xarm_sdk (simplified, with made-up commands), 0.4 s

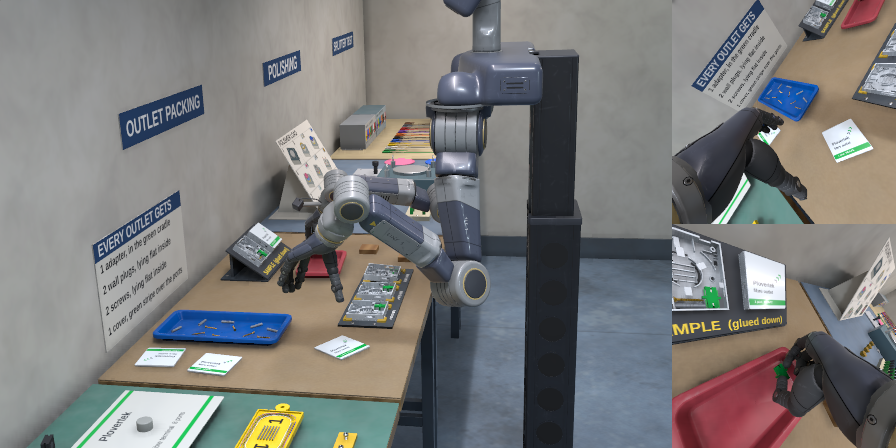R 498 -272 35, -1 0 -100, 61 -79 0, 6, tips 17 32 107, 18 61 108, 6 44 67, -10 41 60, -21 40 54. L 354 360 165, 0 0 -100, -87 50 0, 96, tips 15 12 123, 21 -106 124, 4 -106 125, -13 -107 122, -28 -104 102. Base. Camera -10 1887 756, 20 -94 -28, -98 -19 -4
right.set_servo_cartesian([498.1, -272.3, 35.0, -179.9, 0.3, 37.6])
right.set_gripper_position(54)
right.move_thumb(17.4, 31.5, 106.7)
right.move_index(18.5, 61.0, 108.3)
right.move_middle(6.1, 44.2, 67.3)
right.move_ring(-9.8, 41.1, 59.9)
right.move_little(-21.3, 40.2, 54.4)
left.set_servo_cartesian([354.3, 359.8, 164.6, 180.0, -0.2, -119.9])
left.set_gripper_position(850)
left.move_thumb(15.1, 12.1, 123.1)
left.move_index(21.1, -105.7, 124.2)
left.move_middle(4.0, -106.2, 125.3)
left.move_ring(-12.5, -106.9, 121.6)
left.move_little(-28.1, -104.4, 102.2)
base.move(0.0, 0.0, 0.0)

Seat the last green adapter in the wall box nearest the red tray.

right.set_servo_cartesian([430.8, -246.3, 46.0, -180.6, 4.5, 35.0])
right.set_gripper_position(17)
right.move_thumb(17.4, 33.6, 105.6)
right.move_index(19.0, 57.6, 106.8)
right.move_ring(-9.9, 41.2, 59.3)
right.move_little(-20.9, 40.2, 54.4)
left.set_servo_cartesian([354.1, 359.6, 164.9, 179.9, -0.2, -119.9])
base.move(0.0, -0.1, 0.0)
